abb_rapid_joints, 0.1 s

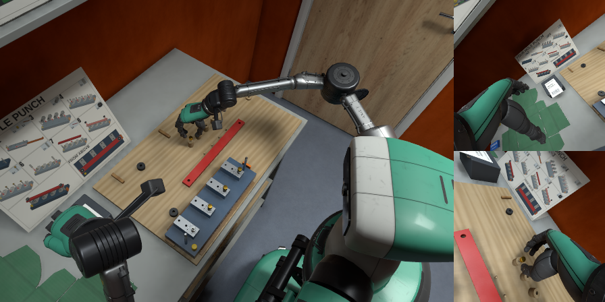R joints 113 42 -109 87 89 -45 18, 635 -131 924, 0 0 -100, 87 49 0, 25, tips 14 27 124, 24 67 126, 6 67 125, -10 40 66, -21 39 59. L joints 104 60 -41 96 75 -110 26, 492 338 1221, 0 0 -100, -100 0 0, 96, tips 15 12 123, 21 -106 124, 4 -106 125, -13 -107 122, -28 -104 102. Torso joints 206. Base. Camera 228 393 1813, 25 -50 -83, -83 -55 8
T_ROB_R: MoveAbsJ [113.2,41.6,-109.0,86.7,89.5,-44.7,18.4], vmax, fine, tool0;
T_ROB_R: g_MoveTo 24.7;
T_ROB_R: Set_thumb [14.5,27.1,124.5];
T_ROB_R: Set_index [24.1,66.9,125.7];
T_ROB_R: Set_middle [5.9,66.8,125.3];
T_ROB_R: Set_ring [-9.8,39.8,66.2];
T_ROB_R: Set_little [-20.9,39.3,59.3];
T_ROB_L: MoveAbsJ [103.7,60.1,-40.8,95.8,75.4,-110.5,26.1], vmax, fine, tool0;
T_ROB_L: g_MoveTo 96.0;
T_ROB_L: Set_thumb [15.1,12.0,123.1];
T_ROB_L: Set_index [21.1,-105.7,124.2];
T_ROB_L: Set_middle [4.0,-106.2,125.3];
T_ROB_L: Set_ring [-12.5,-106.9,121.5];
T_ROB_L: Set_little [-28.1,-104.4,102.2];
Set_torso [206.2];
Set_base [0.0,0.0,0.0];

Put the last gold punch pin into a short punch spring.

T_ROB_R: MoveAbsJ [113.1,41.6,-109.1,86.8,88.9,-44.4,18.8], vmax, fine, tool0;
T_ROB_R: g_MoveTo 24.5;
T_ROB_R: Set_thumb [14.5,26.6,124.5];
T_ROB_R: Set_index [24.0,67.0,125.7];
T_ROB_R: Set_middle [5.9,66.2,125.3];
T_ROB_R: Set_little [-21.3,39.3,58.6];
Set_base [0.1,0.1,0.0];
